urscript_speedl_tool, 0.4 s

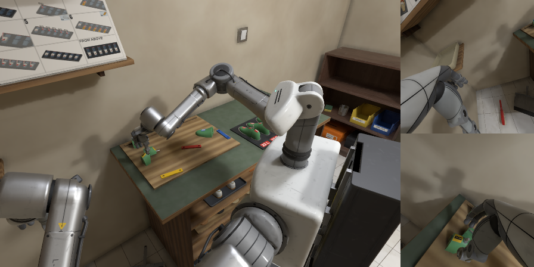R -286 662 872, 0 100 -1, -66 1 75, 55, tips 13 15 134, 25 86 135, 7 86 135, -11 43 71. L -395 512 351, 0 100 0, 84 0 -54, 104, tips 9 10 133, 25 -112 135, 7 -113 135, -11 -113 131. Base. Camera 761, -1 56 83, 100 3 0

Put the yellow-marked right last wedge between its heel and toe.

speedl(in_tool([-0.001, 0.001, 0.079, 0.00, 0.00, 0.00]), a=5) # right
rq_move(153) # right
set_thumb([0.003, 0.031, -0.002]) # right
set_index([0.000, -0.016, 0.000]) # right
set_middle([0.000, -0.014, -0.003]) # right
set_ring([0.000, 0.000, -0.003]) # right
speedl(in_tool([0.000, 0.000, 0.000, 0.00, 0.00, 0.00]), a=5) # left
rq_move(0) # left
set_thumb([0.000, 0.000, 0.000]) # left
set_index([0.000, 0.000, 0.000]) # left
set_middle([0.000, 0.000, 0.000]) # left
set_ring([0.000, 0.000, 0.000]) # left
set_base([0.000, 0.000, 0.000])
